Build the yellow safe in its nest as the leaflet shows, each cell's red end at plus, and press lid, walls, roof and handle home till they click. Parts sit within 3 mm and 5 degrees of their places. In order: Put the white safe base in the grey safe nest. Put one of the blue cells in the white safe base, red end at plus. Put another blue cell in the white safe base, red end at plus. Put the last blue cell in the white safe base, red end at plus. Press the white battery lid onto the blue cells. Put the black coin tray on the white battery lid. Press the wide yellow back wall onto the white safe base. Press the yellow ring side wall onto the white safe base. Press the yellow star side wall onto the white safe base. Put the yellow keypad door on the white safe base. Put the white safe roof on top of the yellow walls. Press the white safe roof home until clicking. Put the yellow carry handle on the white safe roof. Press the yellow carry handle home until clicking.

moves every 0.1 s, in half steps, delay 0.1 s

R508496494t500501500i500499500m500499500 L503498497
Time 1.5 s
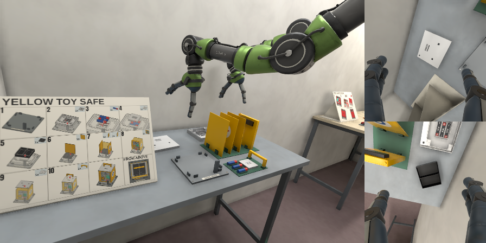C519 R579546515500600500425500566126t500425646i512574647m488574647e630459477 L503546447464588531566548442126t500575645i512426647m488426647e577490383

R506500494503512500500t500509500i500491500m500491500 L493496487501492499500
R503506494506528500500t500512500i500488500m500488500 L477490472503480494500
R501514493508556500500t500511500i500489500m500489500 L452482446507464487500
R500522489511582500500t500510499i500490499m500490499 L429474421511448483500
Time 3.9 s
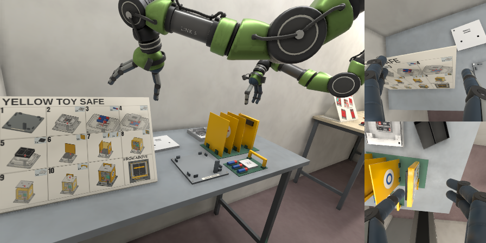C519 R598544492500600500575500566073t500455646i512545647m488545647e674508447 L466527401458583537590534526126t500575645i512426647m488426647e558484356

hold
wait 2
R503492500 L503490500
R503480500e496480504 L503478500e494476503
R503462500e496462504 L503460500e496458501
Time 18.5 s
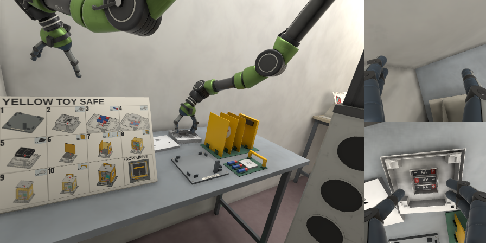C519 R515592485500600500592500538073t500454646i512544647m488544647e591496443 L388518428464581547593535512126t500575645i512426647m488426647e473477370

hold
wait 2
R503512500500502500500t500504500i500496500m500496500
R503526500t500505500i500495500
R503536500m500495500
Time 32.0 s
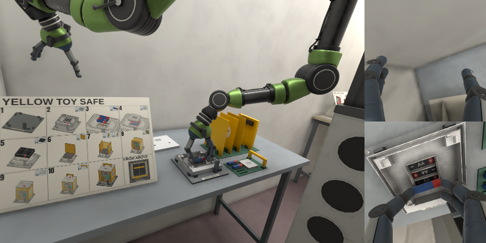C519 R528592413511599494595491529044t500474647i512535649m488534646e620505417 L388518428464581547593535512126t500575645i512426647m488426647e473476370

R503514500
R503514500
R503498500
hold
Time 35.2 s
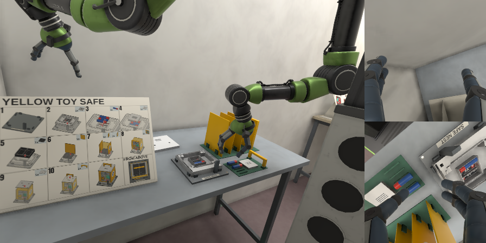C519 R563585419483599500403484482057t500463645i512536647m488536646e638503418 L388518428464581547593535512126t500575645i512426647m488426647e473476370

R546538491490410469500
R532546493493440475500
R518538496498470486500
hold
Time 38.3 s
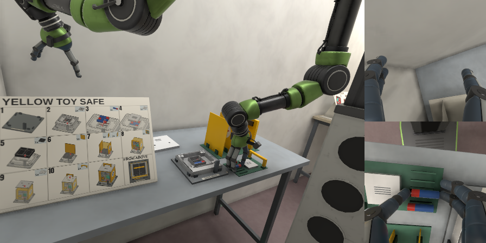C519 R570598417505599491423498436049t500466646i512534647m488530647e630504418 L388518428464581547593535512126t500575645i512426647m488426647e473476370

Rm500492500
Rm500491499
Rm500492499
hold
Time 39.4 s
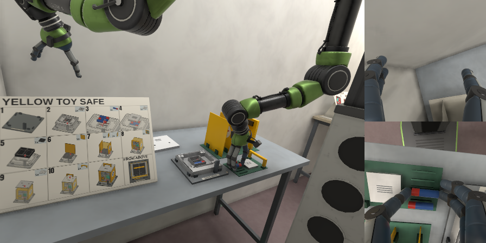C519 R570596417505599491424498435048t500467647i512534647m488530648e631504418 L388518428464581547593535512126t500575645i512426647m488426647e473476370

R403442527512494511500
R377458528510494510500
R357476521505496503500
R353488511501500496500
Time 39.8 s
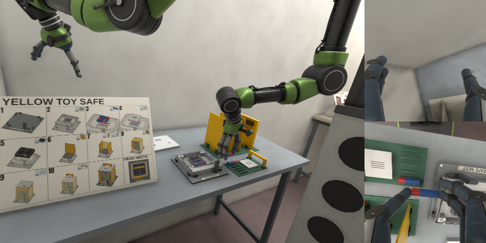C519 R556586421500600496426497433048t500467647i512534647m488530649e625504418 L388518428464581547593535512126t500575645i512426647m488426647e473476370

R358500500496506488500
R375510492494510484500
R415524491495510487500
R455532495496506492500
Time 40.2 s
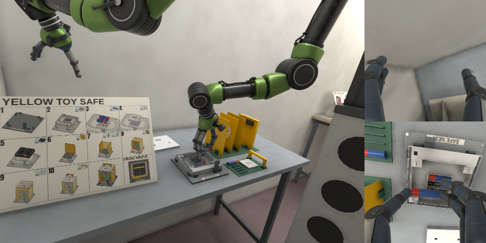C519 R532586422505600495425500434048t500467647i512534647m488530649e598501416 L388518428464581547593535512126t500575645i512426647m488426647e473476370

R487528498498504496500
hold
hold
hold
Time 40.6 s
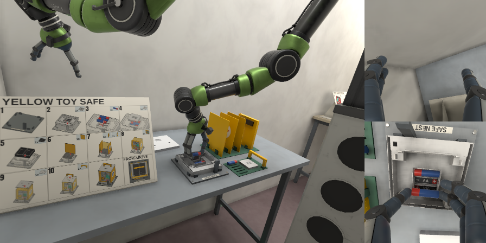C519 R526591421509599493423503437048t500467647i512534647m488530649e585497416 L388518428464581547593535512126t500575645i512426647m488426647e473477370

hold
hold
hold
hold
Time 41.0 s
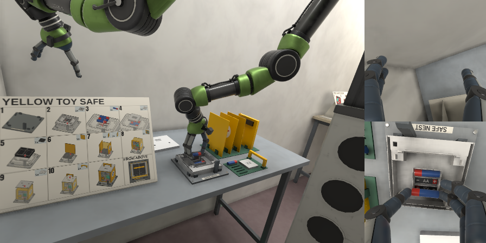C519 R526591421509599493423503437048t500467647i512534647m488530649e585497416 L388518428464581547593535512126t500575645i512426647m488426647e473477370

R502504501501500498500
R500508500503500495500
R499510502
R500512500
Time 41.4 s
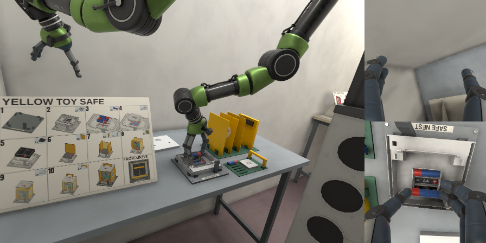C519 R526592421511599494423504437048t500467647i512534647m488530649e582496416 L388518428464581547593535512126t500575645i512426647m488426647e473477370

R502512501
R503512500
R503512500
R504496501
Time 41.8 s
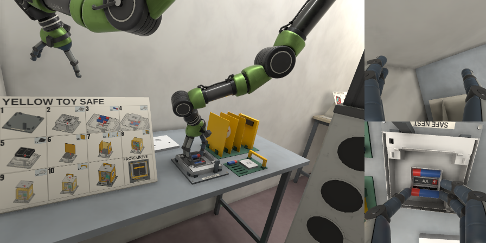C519 R525593421511599494423505437048t500467647i512534647m488529648e580495416 L388518428464581547593535512126t500575645i512426647m488426647e473477370

hold
hold
R503498500
hold
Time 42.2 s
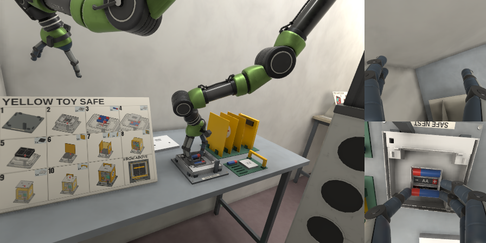C519 R526593422511599494423505437048t500467647i512534647m488530649e581495416 L388518428464581547593535512126t500575645i512426647m488426647e473477370

hold
Rt500503499m500495499
R503500500t500501500m500499500
Rt500499500i500501500m500501500
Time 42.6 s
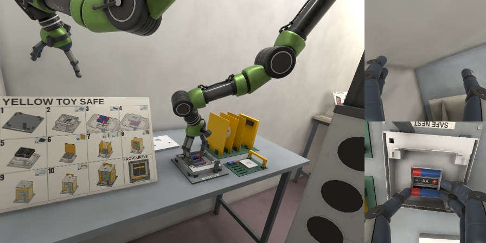C519 R526593421511599494423505437048t500467647i512534647m488530649e581495416 L388518428464581547593535512126t500575645i512426647m488426647e473477370

R504496498t500497500i500503500m500503500
R508480499502500501500t500496500i500505500m500504500
R522464501503498502500t500494499i500506500m500507499
R558462502506494509500t500496499i500504500
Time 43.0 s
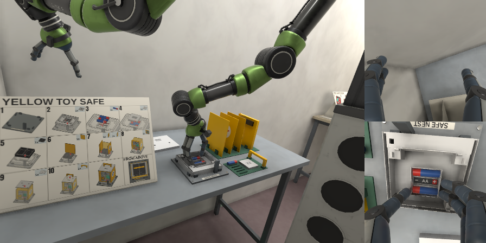C519 R526592421511599494423505437053t500464647i512536647m488532649e581495416 L388518428464581547593535512126t500575645i512426647m488426647e473477370

R599466502508492516500t500499499i500499500m500503499
R640478504507490517500t500501499i500496500m500500499
R660484506504492515500t500502499
R665502509495498507500
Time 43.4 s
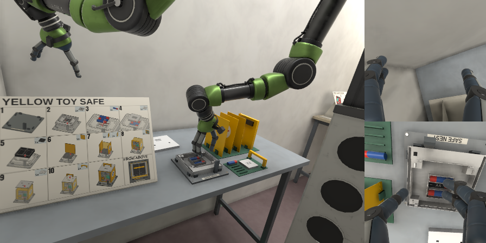C519 R538587422505600499425503434059t500461646i512538647m488537647e604503416 L388518428464581547593535512126t500575645i512426647m488426647e473477370

R656518512487504498500
R617536512486508492500
R575544509487506494500
R537536504493504495500
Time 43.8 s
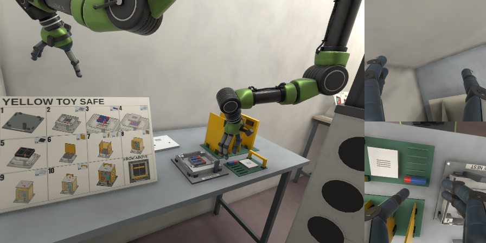C519 R565590424504600493424498435056t500463646i512536647m488536647e631504417 L388518428464581547593535512126t500575645i512426647m488426647e473476370

hold
hold
hold
R503500500
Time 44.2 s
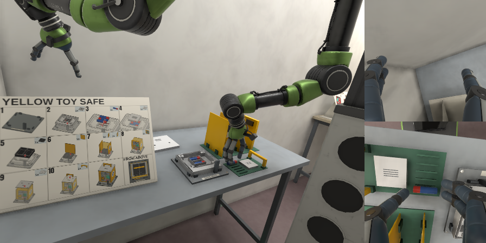C519 R568593424505599491423498436056t500463646i512536647m488536647e631504417 L388518428464581547593535512126t500575645i512426647m488426647e473476370

hold
R502506501t500502500i500498500m500498500
R499516502t500507499i500494499m500495499
R496526499t500502499i500498499m500498499
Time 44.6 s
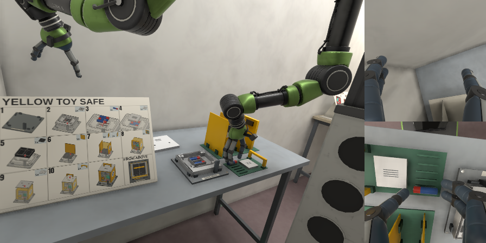C519 R568594424505599491423498436055t500464646i512535647m488536647e631504417 L388518428464581547593535512126t500575645i512426647m488426647e473476370

R493528495t500500501m500499500
R493520495t500498500i500502500
R495512497
hold
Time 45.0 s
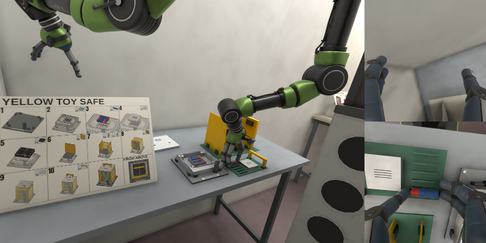C519 R566598424505599491423498436052t500465645i512534646m488534647e628504417 L388518428464581547593535512126t500575645i512426647m488426647e473476370

hold
hold
Rm500493500
Rt500507501
Rm500493500
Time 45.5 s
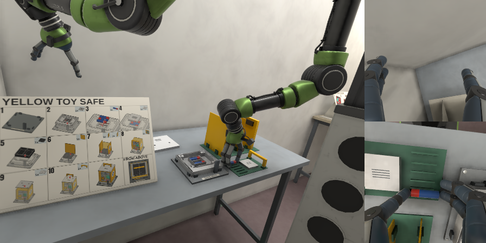C519 R566598424505599491423498436051t500465645i512534646m488531647e627504417 L388518428464581547593535512126t500575645i512426647m488426647e473476370

Rt500507501m500494500
R503500500m500494500
Rm500493500
hold
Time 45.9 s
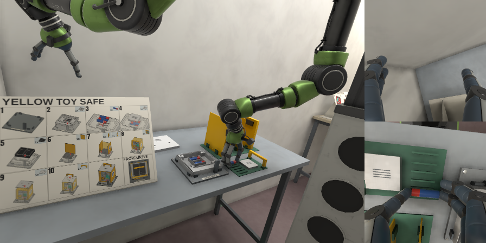C519 R566598424505599491423498436048t500468647i512534646m488530648e627504417 L388518428464581547593535512126t500575645i512426647m488426647e473476370

hold
hold
R503480500500502503500
R500458497502508504500
R489438495507534515500
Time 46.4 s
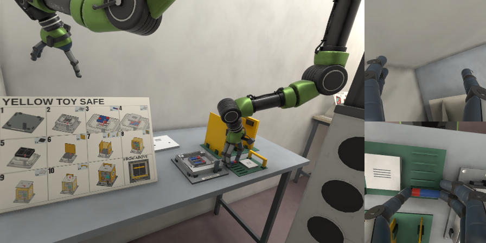C519 R566597424505599491423498436047t500468647i512534646m488530648e628504417 L388518428464581547593535512126t500575645i512426647m488426647e473476370

R475436490511564525500t500504500m500492499
R465446487512592531500
R456460489510610534500
R453472494505618531500
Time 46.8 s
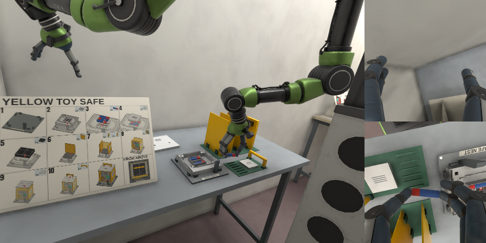C519 R561587422489599499406489468047t500467647i512534646m488530649e633504417 L388518428464581547593535512126t500575645i512426647m488426647e473476370

R451478497500620527500
R450482498497622525500
R451484497495622521500
R451486497490624517500
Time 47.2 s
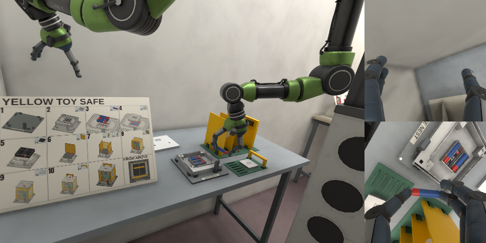C519 R552583422477596512410474534048t500467647i512534646m488530649e633504417 L388518428464581547593535512126t500575645i512426647m488426647e473476370

R451488497487622515500
R451490497485622514500
R452492495484622513500
R452494495480622511500
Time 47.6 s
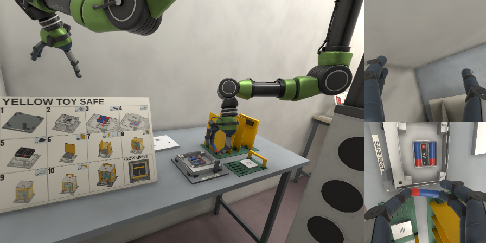C519 R543582422481596522457472586048t500467647i512534646m488530649e631504417 L388518428464581547593535512126t500575645i512426647m488426647e473476370

R452498495477622511500
R450502494475622511500
R449506496472620512500
R449514496471616514500
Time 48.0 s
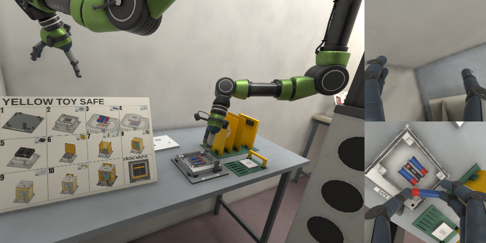C519 R535582421491598520525483595048t500467647i512534646m488530649e629504417 L388518428464581547593535512126t500575645i512426647m488426647e473476370

R453526496471606514500
R468540497476578513500
R481550499486548510500
R494540501494522505500
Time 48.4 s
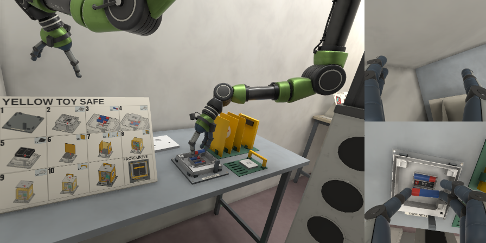C519 R527588420493599508575500566048t500467647i512534646m488530649e626504417 L388518428464581547593535512126t500575645i512426647m488426647e473476370

hold
hold
hold
hold
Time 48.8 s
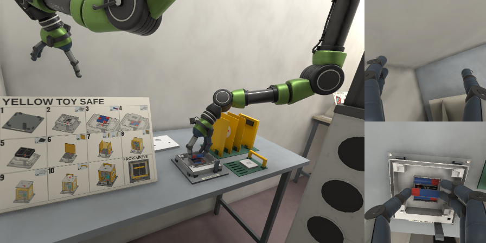C519 R527590420492599507577502563048t500467647i512534646m488530649e625504417 L388518428464581547593535512126t500575645i512426647m488426647e473476370

R503502500500500503500
R506506499499500504500
R506510499
R506512499498500503500
R504512501
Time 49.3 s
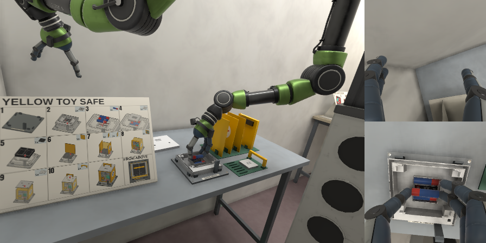C519 R527591420490599507577503563048t500467647i512534646m488530649e626504417 L388518428464581547593535512126t500575645i512426647m488426647e473476370

R504512501
R503512500
R501514498
R501496498
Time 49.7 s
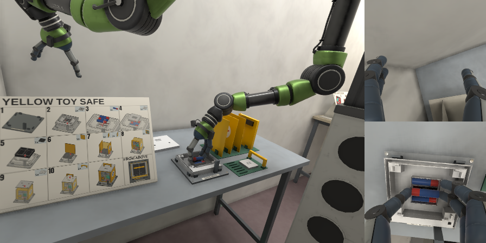C519 R527593420490599506577504563048t500468647i512534646m488530648e625504417 L388518428464581547593535512126t500575645i512426647m488426647e473476370

hold
Rm500490499
hold
R503498500
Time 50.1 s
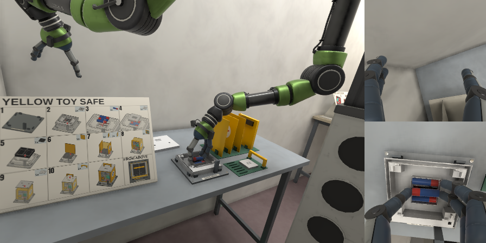C519 R527593420490599506577504563047t500468647i512534646m488531649e626504417 L388518428464581547593535512126t500575645i512426647m488426647e473476370

hold
Rt500502500m500496499
R501500498t500501500m500501500
Rt500498500i500502500m500502500
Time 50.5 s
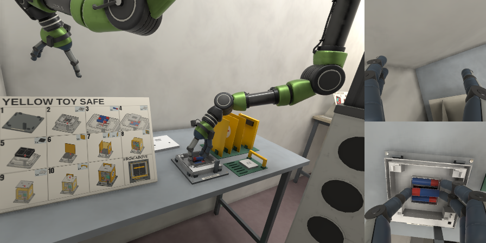C519 R527593420490599506577504563048t500468647i512534646m488531649e626504417 L388518428464581547593535512126t500575645i512426647m488426647e473476370

Rt500497500i500503500m500503500
R502490501t500495500i500505500m500504500
R503478500t500493499i500506500m500509499
R504472501t500496499i500503500m500505498
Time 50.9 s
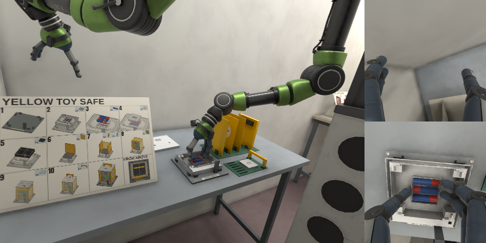C519 R527592420490599506577504563055t500464647i512537646m488535649e626504417 L388518428464581547593535512126t500575645i512426647m488426647e473476370

Rt500499498i500499500m500502498
Rt500501499i500496500m500498498
Rm500498499
Rt500501500
hold
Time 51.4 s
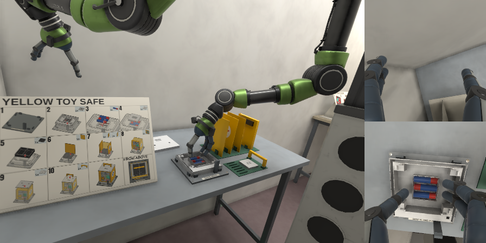C519 R527590420490599506577504563057t500462646i512536646m488537647e627504417 L388518428464581547593535512126t500575645i512426647m488426647e473476370

R503498500500498500500t500496500i500505500m500504500
R512492504506482499500t500491500i500509500m500509500
R524484507511462498500i500509500
R542476513520434497500
R556472518526410499500
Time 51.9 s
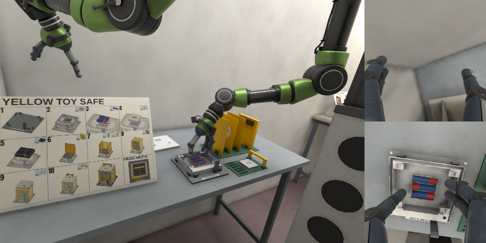C519 R528589420490599508572502570070t500456646i512543647m488543647e628504416 L388518428464581547593535512126t500575645i512426647m488426647e473476370

R565470519530394499500
R568474519534384500500
R566482515534380500500
R565490512536380501500
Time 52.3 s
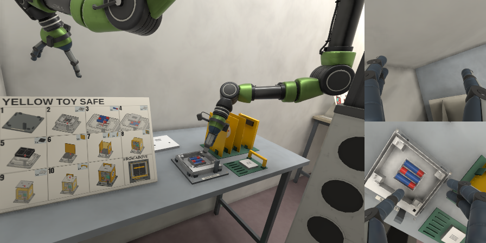C519 R538584424483597517524488596074t500454646i512545646m488545647e634504415 L388518428464581547593535512126t500575645i512426647m488426647e473476370

R564496506536380501500
R565500505537380499500
R562502502536380498500
R561506504535380495500
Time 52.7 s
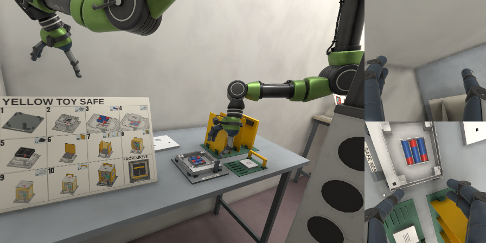C519 R549583426466592519451465580074t500454646i512545646m488545647e642502414 L388518428464581547593535512126t500575645i512426647m488426647e473476370

R560506501533378494500
R559508500533378492500
R556506501531378490500
R556506501531380490500
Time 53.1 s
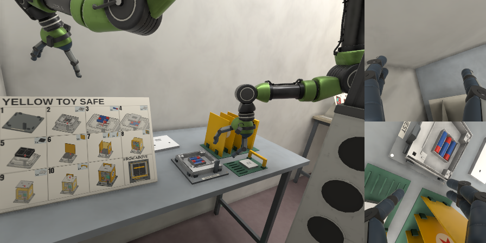C519 R557584426459590512415457530074t500454646i512545646m488545647e648501414 L388518428464581547593535512126t500575645i512426647m488426647e473476370

R553506501531380488500
R553506501529378486500
R550504501529378484500
R552504503528378481500
